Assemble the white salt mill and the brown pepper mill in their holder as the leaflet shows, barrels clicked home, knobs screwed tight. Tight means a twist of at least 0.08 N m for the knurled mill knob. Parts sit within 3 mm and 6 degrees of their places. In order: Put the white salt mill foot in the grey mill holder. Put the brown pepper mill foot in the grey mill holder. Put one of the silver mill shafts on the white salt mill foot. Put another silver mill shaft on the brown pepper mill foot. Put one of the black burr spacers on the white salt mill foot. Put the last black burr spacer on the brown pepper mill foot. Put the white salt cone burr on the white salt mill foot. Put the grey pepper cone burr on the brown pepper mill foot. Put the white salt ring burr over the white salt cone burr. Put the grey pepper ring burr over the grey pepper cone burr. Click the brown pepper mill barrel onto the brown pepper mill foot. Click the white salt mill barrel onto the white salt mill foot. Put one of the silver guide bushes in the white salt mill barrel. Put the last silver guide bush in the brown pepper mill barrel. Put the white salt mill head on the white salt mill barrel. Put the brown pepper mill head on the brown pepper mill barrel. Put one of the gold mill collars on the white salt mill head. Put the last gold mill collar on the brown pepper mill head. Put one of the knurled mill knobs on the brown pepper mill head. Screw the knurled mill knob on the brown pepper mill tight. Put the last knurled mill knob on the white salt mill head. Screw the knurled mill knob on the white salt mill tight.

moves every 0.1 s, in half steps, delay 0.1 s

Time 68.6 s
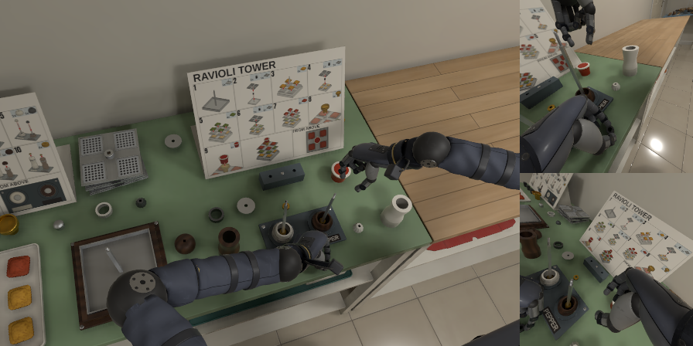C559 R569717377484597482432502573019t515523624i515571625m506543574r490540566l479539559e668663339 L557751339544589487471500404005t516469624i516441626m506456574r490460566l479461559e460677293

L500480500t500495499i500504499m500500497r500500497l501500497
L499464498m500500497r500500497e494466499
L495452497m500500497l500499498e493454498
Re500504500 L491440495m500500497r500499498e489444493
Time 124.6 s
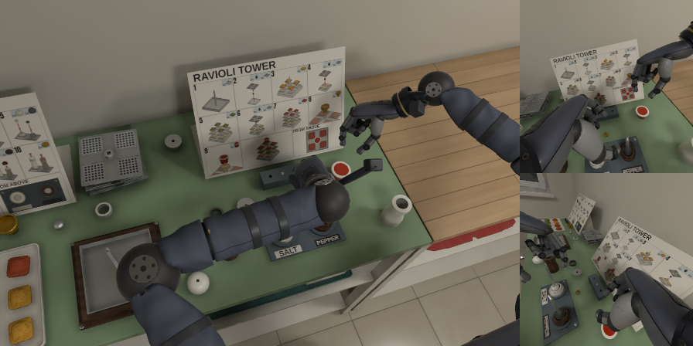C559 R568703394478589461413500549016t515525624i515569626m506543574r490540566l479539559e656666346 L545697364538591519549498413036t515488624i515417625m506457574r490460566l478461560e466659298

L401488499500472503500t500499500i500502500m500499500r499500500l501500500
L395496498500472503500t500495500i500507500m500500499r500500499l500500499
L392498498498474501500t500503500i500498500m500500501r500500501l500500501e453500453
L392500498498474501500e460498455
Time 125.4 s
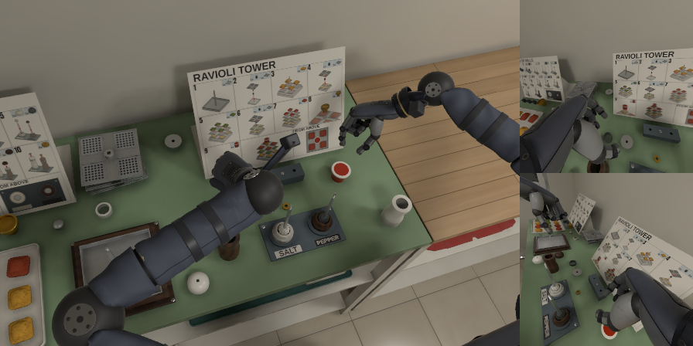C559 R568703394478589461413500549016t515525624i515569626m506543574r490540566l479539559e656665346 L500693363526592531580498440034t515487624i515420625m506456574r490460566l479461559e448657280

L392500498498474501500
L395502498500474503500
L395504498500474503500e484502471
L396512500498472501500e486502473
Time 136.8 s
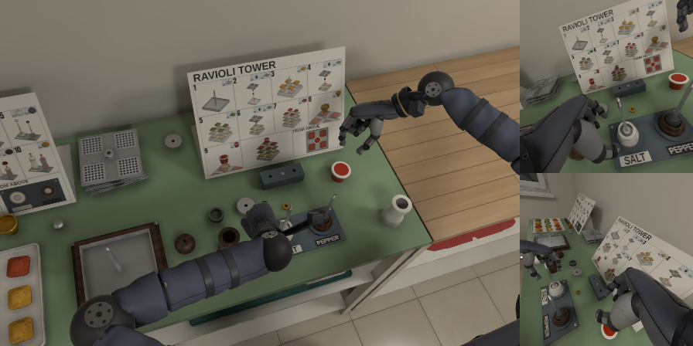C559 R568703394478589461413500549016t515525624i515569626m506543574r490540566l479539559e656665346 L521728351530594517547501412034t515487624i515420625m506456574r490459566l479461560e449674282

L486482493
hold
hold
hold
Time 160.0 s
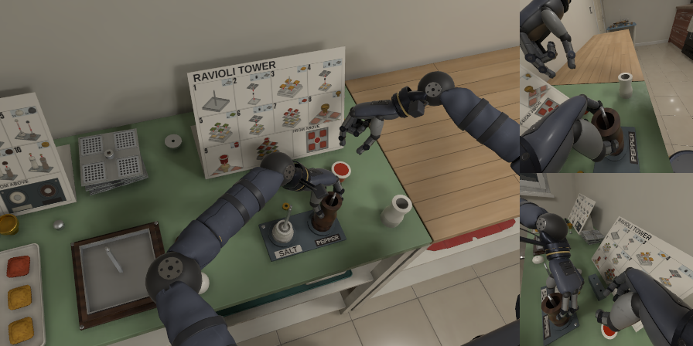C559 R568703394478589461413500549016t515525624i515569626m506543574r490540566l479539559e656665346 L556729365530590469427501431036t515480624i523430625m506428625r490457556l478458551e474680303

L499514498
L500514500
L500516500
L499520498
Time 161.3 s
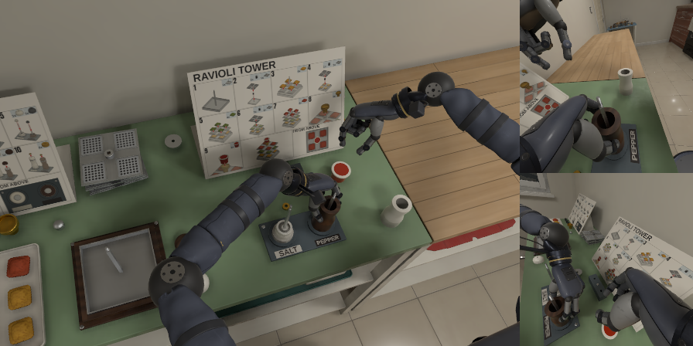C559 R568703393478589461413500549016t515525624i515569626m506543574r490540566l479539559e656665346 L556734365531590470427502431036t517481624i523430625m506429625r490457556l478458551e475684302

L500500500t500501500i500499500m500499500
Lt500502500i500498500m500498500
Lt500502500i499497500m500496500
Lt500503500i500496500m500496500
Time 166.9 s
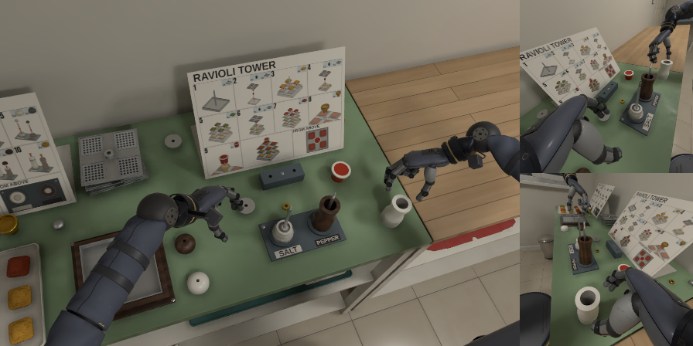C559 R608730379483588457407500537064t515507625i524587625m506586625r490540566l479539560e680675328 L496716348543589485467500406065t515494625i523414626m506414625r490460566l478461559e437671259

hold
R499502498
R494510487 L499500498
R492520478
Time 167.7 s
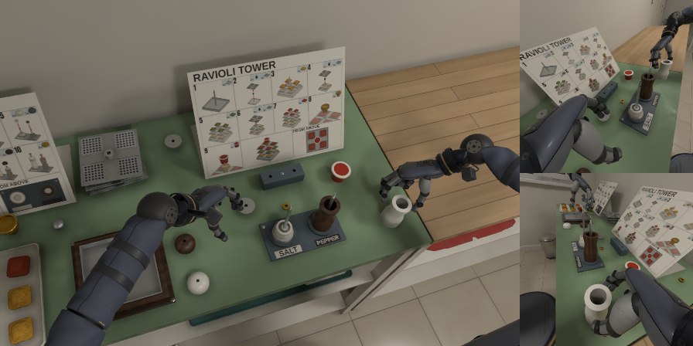C559 R606737374483588456407501537064t515507625i524587625m506586625r490540566l479539560e682676326 L496717348543589485467500406065t515494625i523414626m506414625r490460566l478461559e437671259

R495520488
R498514494
R497508497
hold
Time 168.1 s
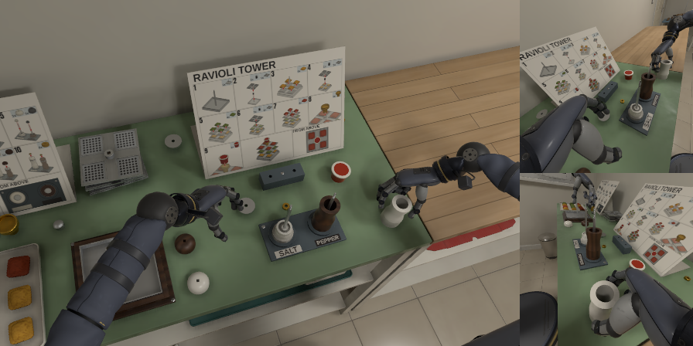C559 R605741371482588457407500537064t515507625i524587625m506586625r490540566l479539560e682677325 L496717348543589485467500406065t515494625i523414626m506414625r490460566l478461559e437671259

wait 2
Rt500504500i500494500m500495500
hold
Rt500504500i500495500m500495500
Rt500504500i500495500m500495500
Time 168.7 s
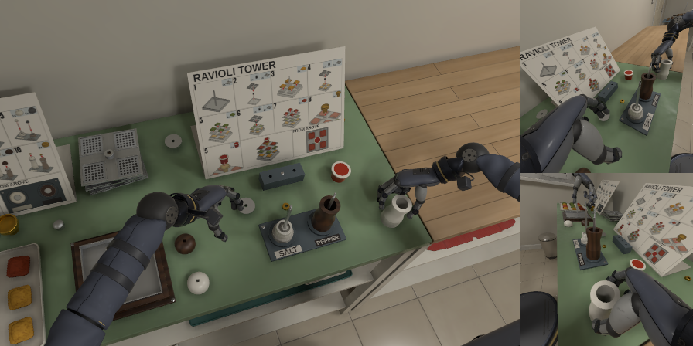C559 R605741371482588457407500537057t515510625i524582625m506583626r490540566l479539560e682677325 L496717348543589485467500406065t515494625i523414626m506414625r490460566l478461559e437671259

Rt500504500i500495500m500495500
Rt500504500i500495500m500495500
Rt500504500i500495500m500495500
Rt500504500i500495500m500495500
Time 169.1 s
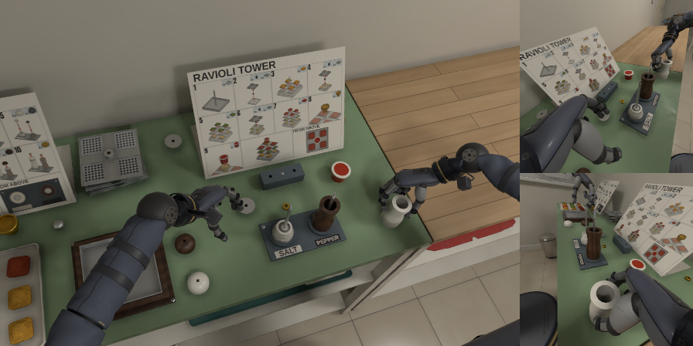C559 R605741371482588457407500537047t515515625i524577625m506577626r490540566l479539560e682677325 L496717348543589485467500406065t515494625i523414626m506414625r490460566l478461559e437671259

Rt500504500i500495500m500495500
Rt500499500i500496500m500499500
Rt500508499m500496499l500500499
Rt502525494i499490498m500489496r500500498l500500498
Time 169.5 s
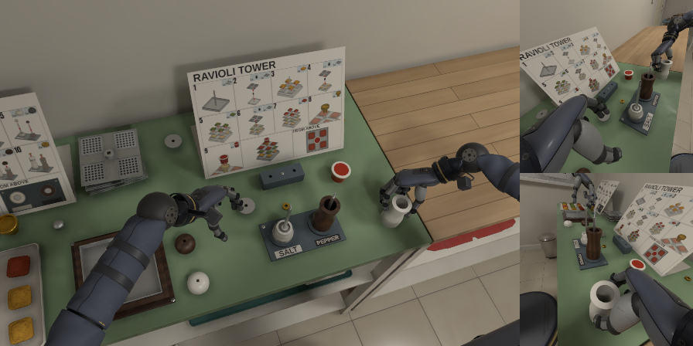C559 R605741371482588457407500537041t515516625i524572625m506573626r490540566l479539560e682677325 L496717348543589485467500406065t515494625i523414626m506414625r490460566l478461559e437671259

Rt504540487i498483495m500482493r500500497l501500497
Rt504543484i498480494m499479492r500500497
R500492500t504543484i497477493m499477491r500500497l501501497
R500478500r500500497
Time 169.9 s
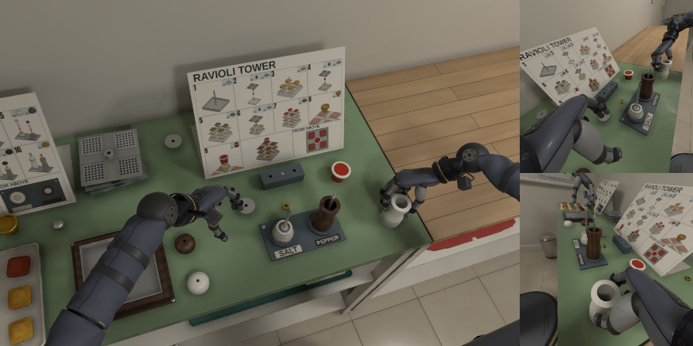C559 R605741371482588457407500537037t515520624i524571625m506572625r490540563l479539557e682677325 L496717348543589485467500406065t515494625i523414626m506414625r490460566l478461559e437671259

R495464497500498500500t503536488i497481495m500480493r500500497l500500498
R485452489t503532491i498485496m500484495r500500497l500500498e503480500
R474444480500496500500t503534489i498484495m500483494l500500498
R457438470500494500500t504538487i498481495m500481493r500501497l500501498
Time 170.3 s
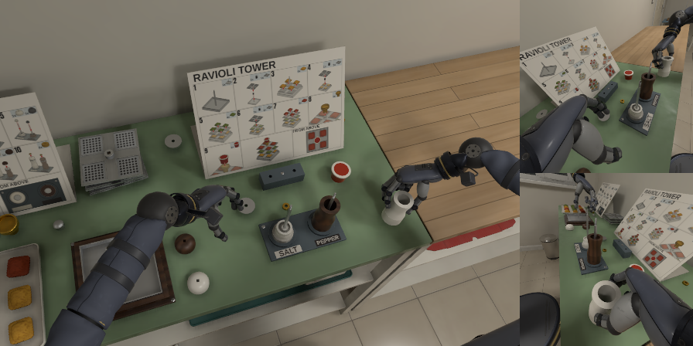C559 R603734370483588456407500536037t515519624i524571625m505571626r490540560l479540554e683675325 L496717348543589485467500406065t515494625i523414626m506414625r490460566l478461559e437671259

R444432463500492500500t504542484i498479493m500479491l500501498
R437426458500492500500t504543483i498478493m500478491
R435424455498492501500i497478493r499501499l500501499
R435422455498492501500
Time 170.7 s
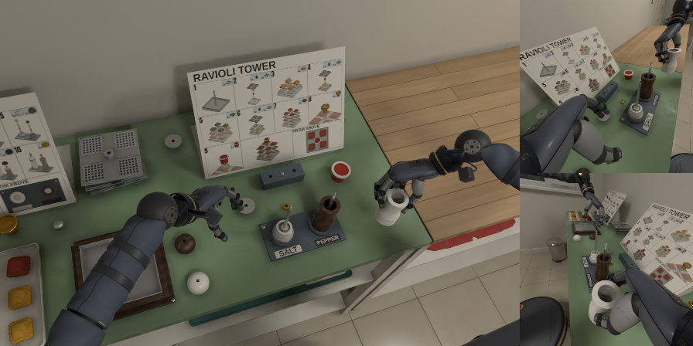C559 R592720363485589456405500531036t515519624i525570625m506571626r491541557l478541552e682672326 L496717348543589485467500406065t515494625i523414626m506414625r490460566l478461559e437671259

R433422457500492500500
R433424457500492500500t505543483r500502499e468474534
R425428463498492501500e456472538
R416436473498490501500e441472548
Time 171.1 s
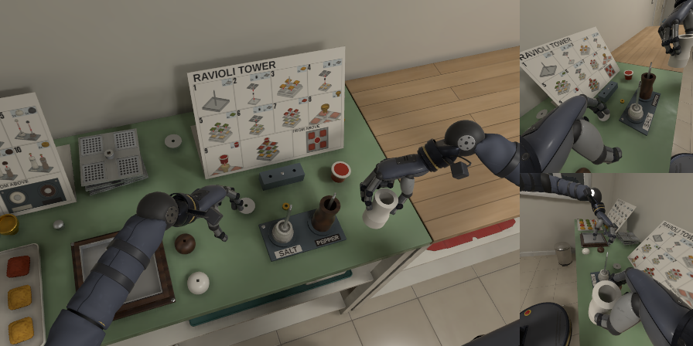C559 R578703353488589455403500526036t515519624i524570625m506572626r490542556l478542551e677668332 L496716348543589485467500406065t515494625i523414626m506414625r490460566l478461559e437671259

R406452487500490500500
R398466501500492500500t505540485i497480493m499479491
R394482512500492500500t504533490i498484495m499483493l500500499 L500500500
R393492521500492500500i498483495m499482493
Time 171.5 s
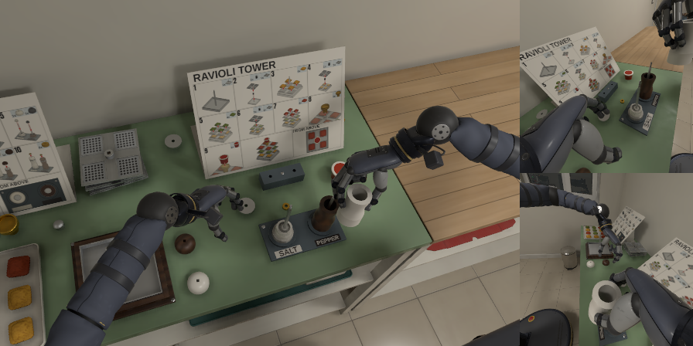C559 R558692350491588454402500519037t515519624i524570625m506571626r490543556l478542551e661663344 L496717348543589485467500406065t515494625i523414626m506414625r490460566l478461559e437671259

R394500525500492500500t504538487i497481494m500481492e394494538
R397508525501492502500t504542484i497479493m500479491e396494528
R420536519501494502500t504543483i497478493m499478491
R460576512
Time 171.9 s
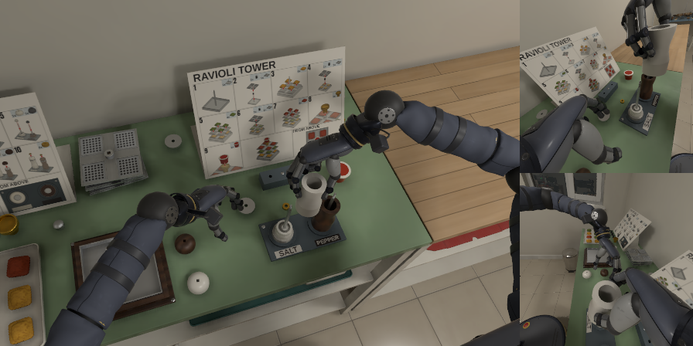C559 R535692355495588453401500512037t516519624i524571625m507571625r490543556l478542550e637661352 L496717348543589485467500406065t515494625i523414626m506414625r490460566l478461559e437671259

R491600505
R504600502
R506588501e506540498
R500574500e503528497
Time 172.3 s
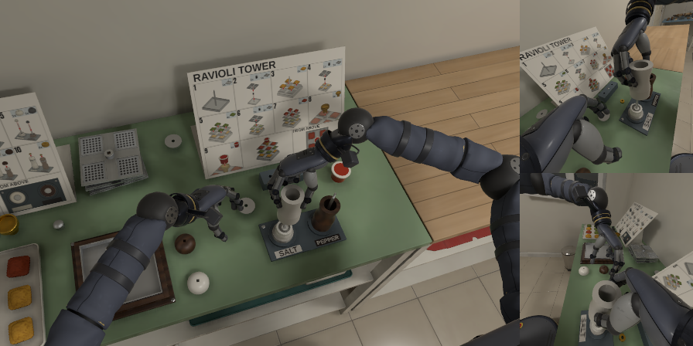C559 R530710356495588453401500511036t516519624i524571625m505571625r490543556l478542550e632671353 L496716348543589485467500406065t515494625i523414626m506414625r490460566l478461559e437671259

R497558500
R499544498t504540486i498479494m501479492
R503528500t502532490i498483495m501483494
R503512500i498484495m500484494
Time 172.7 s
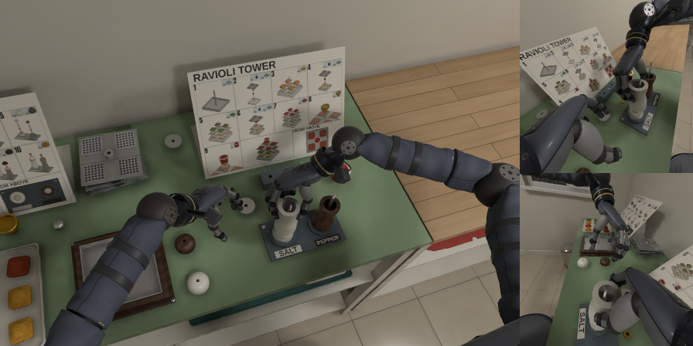C559 R530723356495588453401500511036t516519624i524571625m506571625r490543556l478542550e632677353 L496717348543589485467500406065t515494625i523414626m506414625r490460566l478461559e437671259

Rt502532491
hold
hold
hold
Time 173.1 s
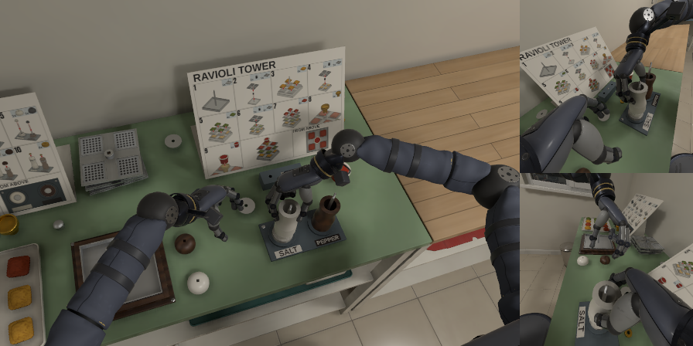C559 R530725356495588453401500511037t515519624i524570625m506571625r490543556l478542550e632678353 L496717348543589485467500406065t515494625i523414626m506414625r490460566l478461559e437671259

R500502497508500501500
R500504497514500501500
R500506497511500501500
R502508499
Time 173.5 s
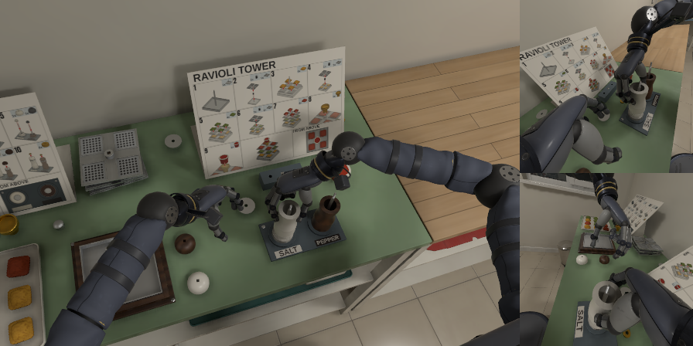C559 R530726356494591458401499511037t515519625i524570625m506571625r490543556l478542550e633677353 L496717348543589485467500406065t515494625i523414626m506414625r490460566l478461559e437671259

R500510500
R501510502
hold
hold
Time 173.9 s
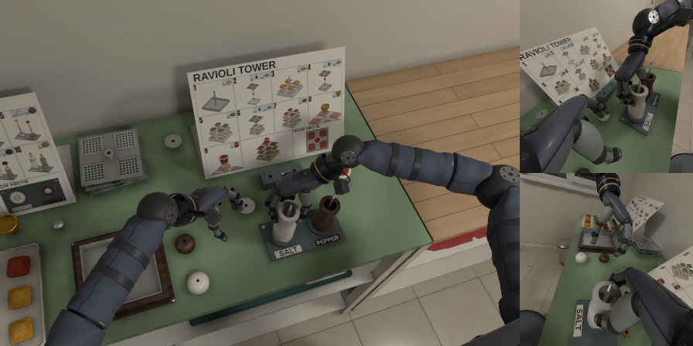C559 R530728356494591460401499511037t515519625i524570625m506571625r490543556l478542550e633678353 L496717348543589485467500406065t515494625i523414626m506414625r490460566l478461559e437671259

hold
R499506498
R499512498
R500514500t504533490l500500501
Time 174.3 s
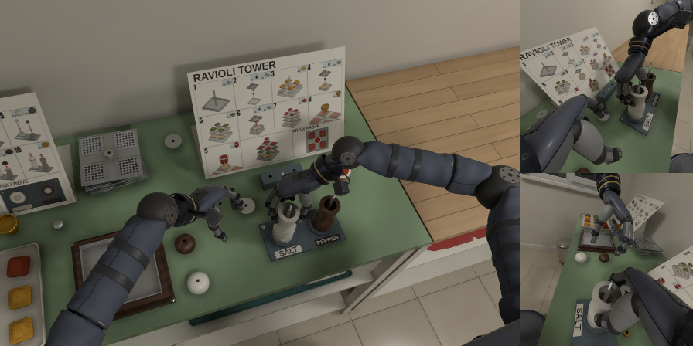C559 R530729356494591460401499511037t515519625i524570625m506571625r490543556l478542550e633678353 L496717348543589485467500406065t515494625i523414626m506414625r490460566l478461559e437671259

R500514500502502499500
R500514500
R500514497500500500500
R502516499t503535489i497483495m500483494l501500500
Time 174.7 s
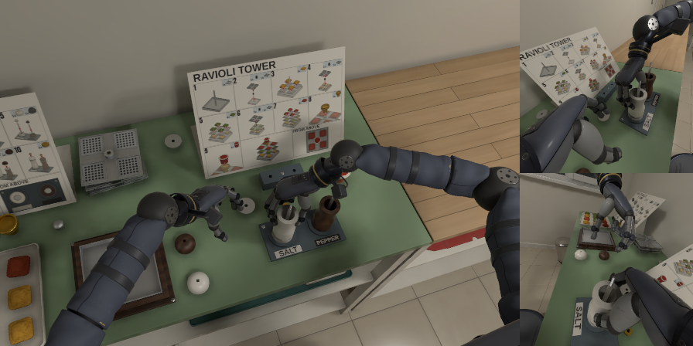C559 R530731356494592461401499512037t516519624i524570625m506571625r490543556l478542551e633679353 L496716348543589485467500406065t515494625i523414626m506414625r490460566l478461559e437671259

R502520499t503539486i497481494m500482493
R500522500t504542484i497479494m500480492
R502524499t503544483i497478493m499479492
R502526499e497504500
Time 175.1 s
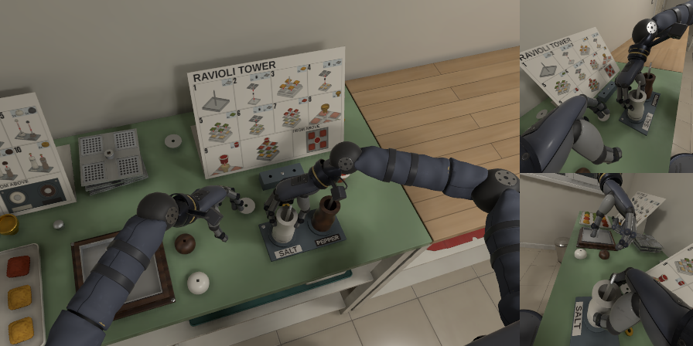C559 R530733356494592461401498512037t517519624i524571625m507571625r490543556l478542551e632681352 L496716348543589485467500406065t515494625i523414626m506414625r490460566l478461559e437671259

R502528499
R502524499
hold
hold
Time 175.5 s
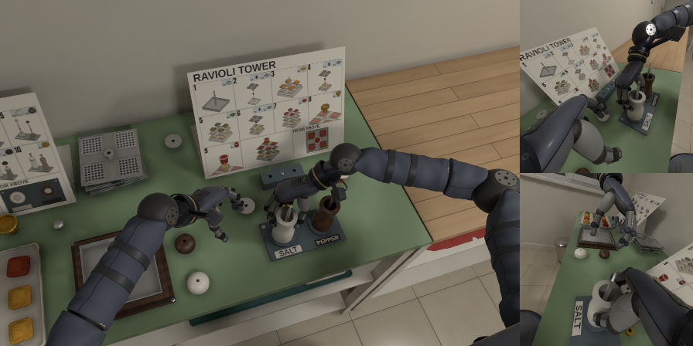C559 R530734356493592461401498512037t517519624i523570625m506571625r490543556l478542551e632681352 L497716348543589485467500406065t515494625i523414626m506414625r490460566l478461559e437671259

R500512500t501534489i498484495m500484494
R500502500t500512498i499494499m500494499
R499500498t500499500i500501500m500501500
Rt500498500i500502500m500502500
Rt500498500i500503500m500504500
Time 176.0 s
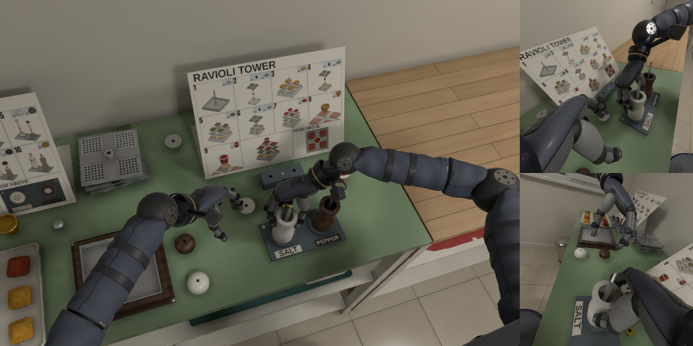C559 R530734356494592460401499512039t517517625i523571625m506571625r490543556l478542551e632680353 L496717348543589485467500406065t515494625i523414626m506414625r490460566l478461559e437671259

Rt500497500i500504500m500504500
Rt499490499i500511500m500512500r500498504l500498504
R500496503i500512500m500512500r500499503l500499503
R502484512t498494500r500498506l501498505
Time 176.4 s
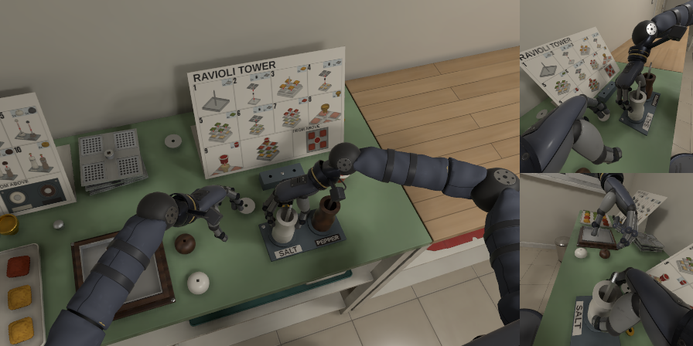C559 R530734356494592460401499512051t517512624i524577625m506578625r490543557l478541552e632680353 L496716348543589485467500406065t515494625i523414626m506414625r490460566l478461559e437671259

R503468523m501503500r500499504l501500503
R505454537t499500500r500500504l500500503
R506444545r500500502l500500502
R504436543t500501500r500500502
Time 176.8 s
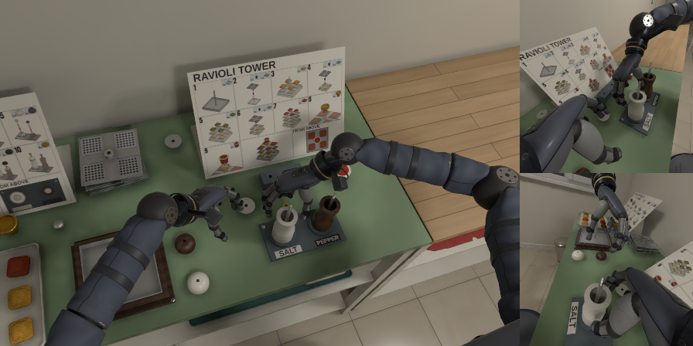C559 R530728361494592460401499512065t515506624i524586625m506586625r490541563l478540557e632678353 L496716348543589485467500406065t515494625i523414626m506414625r490460566l478461559e437671259

R504434536r500500502l500500501e493466504
R504442520r500500502l500500501e491464505
R502456509r500499501e494478502
R500476500r500499501e500490500
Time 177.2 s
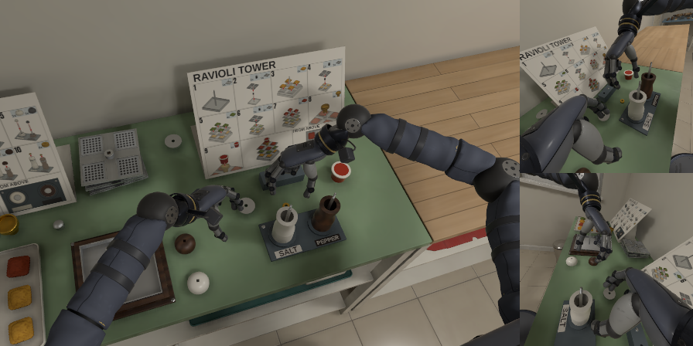C559 R531715368494592460401499512064t515507624i524586625m507586625r490541565l478540558e630672354 L496717348543589485467500406065t515494625i523414626m506414625r490460566l478461559e437671259

R502494499l501500501
hold
hold
hold
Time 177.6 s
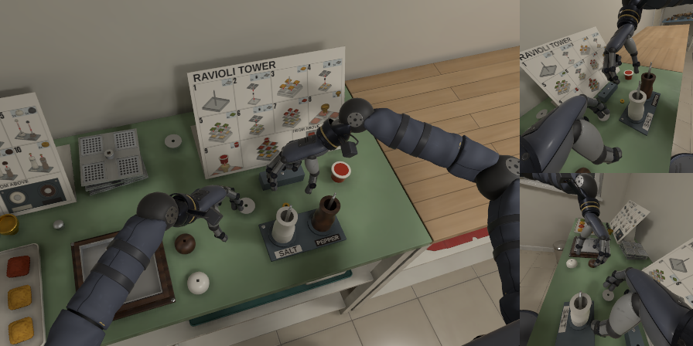C559 R531712369494592460401499512064t515507624i524586625m507586625r490540566l479539559e630670354 L496717348543589485467500406065t515494625i523414626m506414625r490460566l478461559e437671259

Lt499501500i499497500m500505499
Lt500507500i497490500m499522490
Lt500514499i494485499m499536472
Lt500516498i494485498m500534460
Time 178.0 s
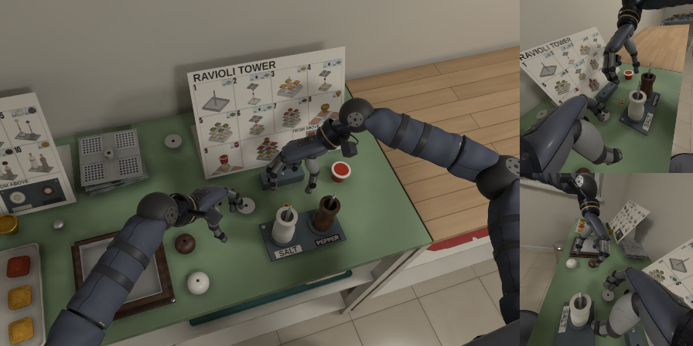C559 R531711369494592460401499512064t515507624i524586625m507586625r490540566l479540560e630670354 L496716348543589485467500406064t515498625i521407626m505430619r490460566l478461559e437671259

Li495491498m501519463
Lt500506499
hold
Lm500500497
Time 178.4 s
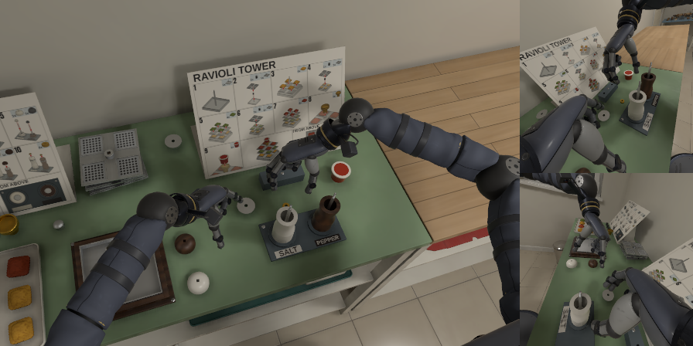C559 R531712369494592460401499512064t515507624i524586625m507586625r490540566l479540560e630670354 L496717348543589485467500406071t515512623i515395624m506457576r490460566l478461559e437671259

hold
R501500502 L500502503t500496501i500509501
R514502514497508500500 L503512516t500488502i500517502
R531508529497518500500 L505526532500498500500t500488501i500516501
R548512543497526500500 L508542551t500487500i500511500
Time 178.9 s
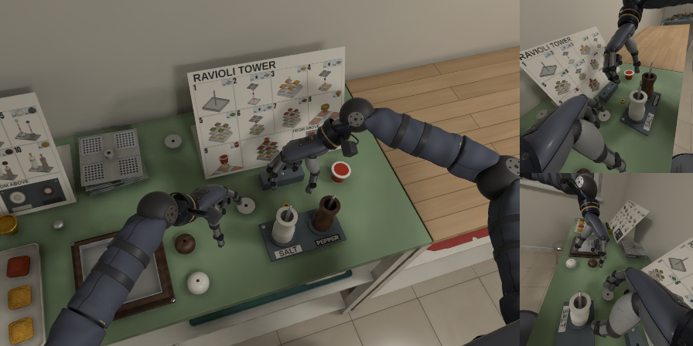C559 R532712370494591460401499514064t515507624i524586625m507586625r490540566l479540560e631670354 L496718349543589485467500406062t515507624i515405625m506457575r490460566l478461559e438672260

R559516553496530501500 L511552564500498500500t500490500i500504500
R561516556494532502500e552502488 L513558572500496500500t500496500i500505500
R559514553496532501500 L510560575t500484500i501519499m500500497r500499498l501499498
R548510543497528500500 L508554566501496502500t500498500i500502500m501500500r500499500l501500500e541526559
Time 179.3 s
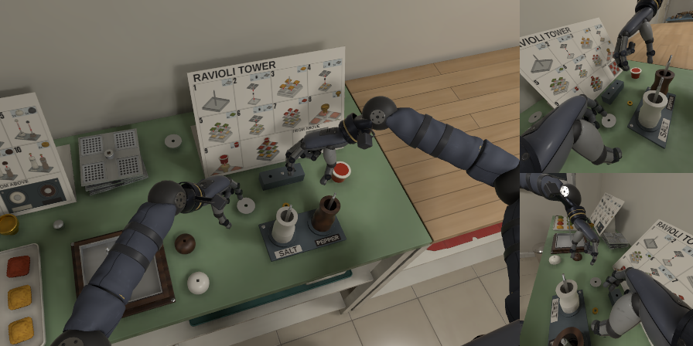C559 R543715380484590459406499535064t515507624i524586625m507586625r490540566l479540560e642672351 L498728362543589485469499405043t515494625i515415625m506457575r490460566l478461559e443678272

R537510532497520500500 L507544556t500499500i500495500m500500501r500500501e537520545
R520504518497510500500 L506534542t500504500e531518534
R507500505 L504526530500498500500
L501512517
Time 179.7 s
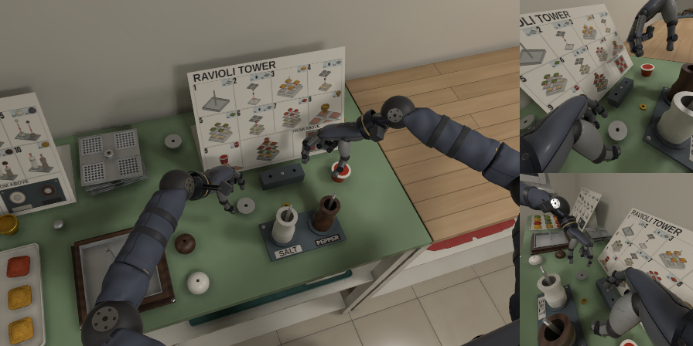C559 R551717388478589460413500549064t515507624i524586625m507586625r490540566l479540560e648672350 L500738375543589486470499405038t515490625i515417625m506457574r490460566l479461559e452683283

hold
hold
hold
L512516495
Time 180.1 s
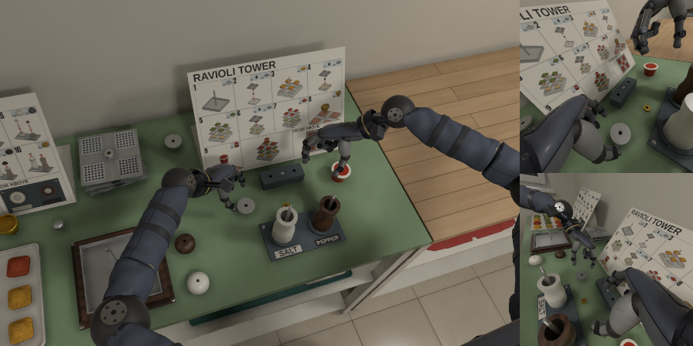C559 R551716388478589460413501549064t515507624i524586625m507586625r490540566l479540560e648672350 L500740377543589486471499404038t515490625i515417625m506457575r490460566l479461559e454684285

L522532492501498502500
L525538492
L521536493
L512532495
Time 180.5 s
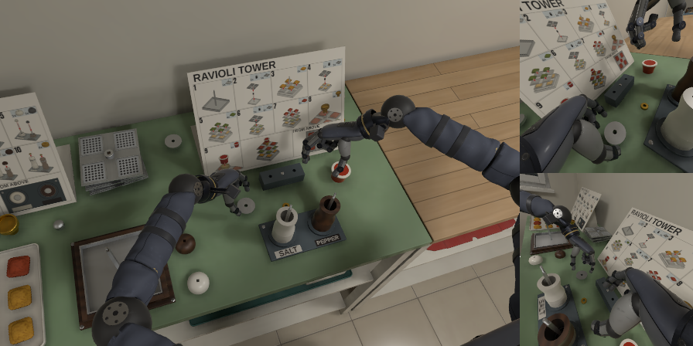C559 R551716388478589460413501549064t515507624i524586625m507586625r490540566l479540560e648672350 L504745376543589487472500404038t515490625i515417625m506457575r490460566l479461559e454686285

L506524498
L502512499
hold
hold
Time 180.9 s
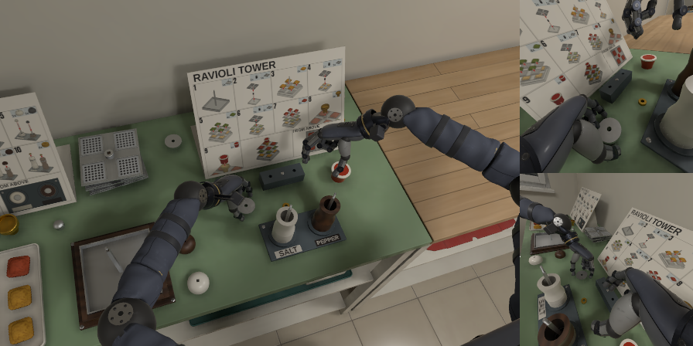C559 R551716388478589460413501549064t515507624i524586625m507586625r490540566l479540560e648672350 L506750375543589487472500404038t515490625i515417625m506457575r490460566l479461559e455689285

Lt500495500i500504500
Lt500494500i500505500
Li500505500
Lt500496500i500505500
Li500505500
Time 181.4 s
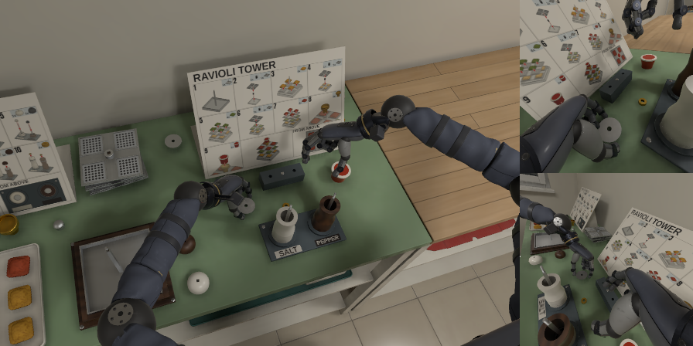C559 R551716388478589460413501549064t515507624i524586625m507586625r490540566l479540560e648672350 L505750375543589487472500404031t515485625i515421625m506457575r490460566l479461559e455689285

Lt500496500i500505500
Lt500498499i500503499m500500499
Lt500493499i500506499m500500498r500500498l500499499
Lt501489498i501510498m500500497r500500497l500500497
L500500500m500500497r500500497
L500498500t501488498i501512498m500500497r500500497l501500497
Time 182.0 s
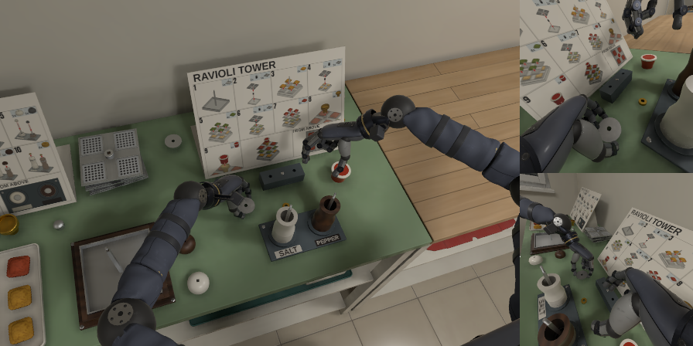C559 R551716388478589460413501549064t515507624i524586625m507586625r490540566l479540560e648672350 L505750375543589487472500404027t515483624i515425625m506456572r490460564l479461557e455689285

L500488500m500500497r500500497
L500474500m501500497r500500497l501499498
L502458499m501500497r500500497l500500498e490474498
L505448493e486466496
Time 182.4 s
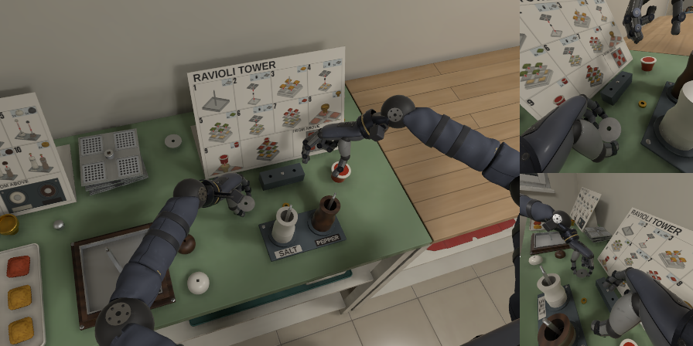C559 R551717388478589460413501549064t515507624i524586625m507586625r490540566l479540560e648672350 L505747375543589487472500404027t515482624i515425625m506456568r490460560l479460555e455688285

L510436490m500500497r500499497l500500498e484460493
L514426486e482456491
L519416482m500500497l500499498e483454488
L519410479e483452486
